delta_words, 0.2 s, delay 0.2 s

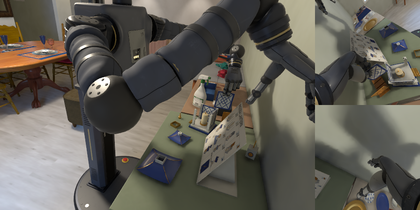R 276 171 354, 0 100 0, 92 0 -40, 96, tips 15 -12 123, 21 106 124, 4 106 125, -13 107 122, -28 104 102. L 377 372 875, 0 100 -2, 28 2 96, 0, tips 15 -39 124, 24 -52 125, 6 -51 126, -10 -41 56, -22 -42 51. Base. Camera 607, 3 47 88, 100 -6 0

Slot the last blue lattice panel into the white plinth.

R right 0 L left 83 up 10 near 2 tipnear 2 cw 14 tipleft 1t501485494i498507497m500509495r499499500l500500500 B500500500
